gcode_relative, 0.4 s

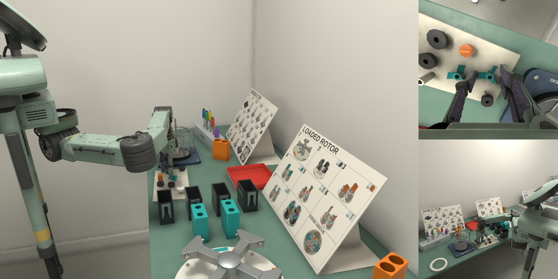R 607 -16 28, 0 -1 -100, 4 100 -1, 48. Base. Camera 167 -1134 624, 47 81 -36, 86 -51 -3

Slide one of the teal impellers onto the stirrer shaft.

G91 G1 X0.0 Y0.0 Z-1.2 A0.0 B0.0 C0.0 S33.5
